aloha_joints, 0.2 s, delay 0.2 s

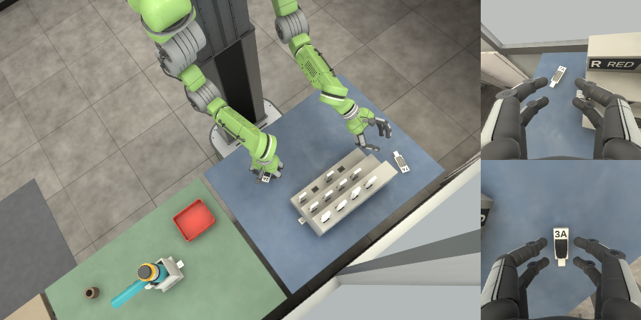R joints -6 -31 51 86 130 134 -80, 387 -163 42, 0 0 -100, -81 -59 0, 40, tips 19 -28 146, 18 28 146, -18 28 146, -18 -28 146. L joints -13 -42 72 66 130 64 -81, 565 199 120, 73 29 -63, 17 -96 -23, 41, tips 19 28 146, 18 -28 146, -18 -28 146, -18 28 146. Torso joints 749. Base. Camera 743 -358 1257, -35 11 -93, 59 80 -13
[-0.229, -0.737, 1.262, 1.145, 2.264, 1.118, -1.413, 0.32, 0.019, 0.028, 0.146, 0.018, -0.028, 0.146, -0.018, -0.028, 0.146, -0.018, 0.028, 0.146, -0.110, -0.540, 0.889, 1.498, 2.275, 2.344, -1.391, 0.32, 0.019, -0.028, 0.146, 0.018, 0.028, 0.146, -0.018, 0.028, 0.146, -0.018, -0.028, 0.146, 0.749, 0.000, 0.000, 0.000]

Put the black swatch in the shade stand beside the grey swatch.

[-0.027, -0.529, 1.243, 0.905, 2.339, 1.003, -1.701, 0.32, 0.019, 0.029, 0.146, 0.018, -0.028, 0.146, -0.018, -0.027, 0.146, -0.018, 0.027, 0.146, -0.111, -0.528, 0.864, 1.513, 2.270, 2.349, -1.395, 0.32, 0.019, -0.028, 0.146, 0.018, 0.029, 0.146, -0.018, 0.028, 0.146, -0.018, -0.028, 0.146, 0.751, 0.000, 0.000, 0.000]
